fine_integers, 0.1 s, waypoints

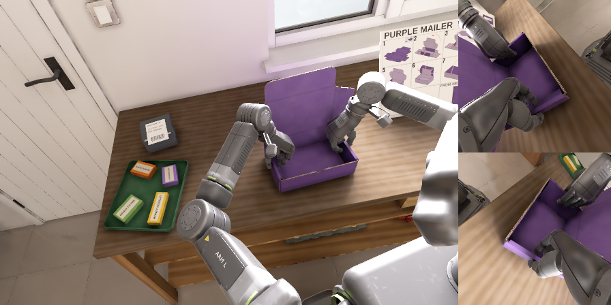R 506 -187 47, -4 -28 -96, 15 95 -29, 0, tips 16 39 124, 16 57 123, 7 45 63, -10 43 56, -22 42 51. L 533 41 56, 3 24 -97, 9 97 24, 11, tips 15 -25 124, 16 -59 125, 6 -44 71, -10 -41 63, -22 -39 57. Base. Camera 37 274 770, 65 -12 -75, -33 -93 -14
50609,-18737,4673,-2396,-30769,4500,0,1573,3901,12350,1621,5717,12307,678,4480,6307,-982,4277,5633,-2212,4159,5084,53311,4083,5625,1444,31005,3755,1086,1549,-2536,12364,1584,-5872,12453,634,-4372,7093,-1022,-4096,6286,-2165,-3935,5687,0,0,0

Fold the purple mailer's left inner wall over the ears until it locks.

50673,-18998,3788,-2406,-30717,5062,0,2223,7911,9871,2062,3346,11248,664,4463,6361,-1000,4211,5694,-2125,4162,5100,53215,4628,5251,1438,30913,4247,874,1540,-2614,12352,1613,-5565,12378,627,-4377,7089,-1029,-4110,6279,-2133,-3933,5669,-1,1,4
